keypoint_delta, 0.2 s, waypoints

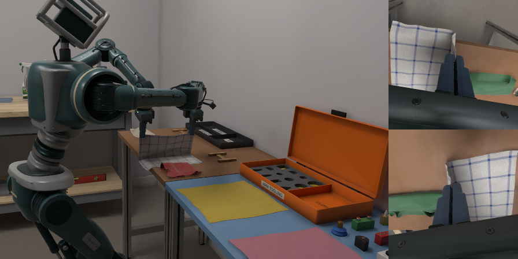R 0 408 1712, -7 98 17, 39 19 -90, 2. L -212 406 1627, -7 98 18, -39 -20 90, 2. Base. Camera 526, 1 23 97, 100 -3 0

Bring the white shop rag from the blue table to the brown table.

R508512482496496511492497520 L506512483497496509494496518 B500500500
